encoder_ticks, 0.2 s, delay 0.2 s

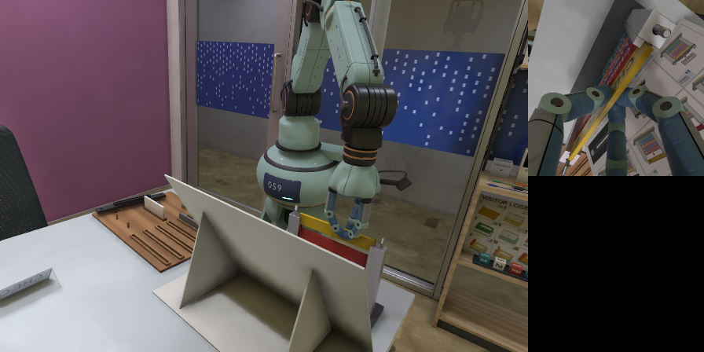R joints -37 35 92 -5 48 47, 414 331 179, -2 1 -100, 99 -12 -2, 1, tips 0 -12 147, 5 4 146, -6 4 146. Torso joints 282. Base. Camera 994 461 491, -82 -47 -34, -52 85 7
1624,2441,3099,1993,2591,2587,1,0,-12,147,5,4,146,-6,4,146,282,0,0,2048

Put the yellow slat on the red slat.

1618,2453,3103,1973,2576,2613,7,0,3,139,-12,-7,134,12,-6,134,282,0,0,2048
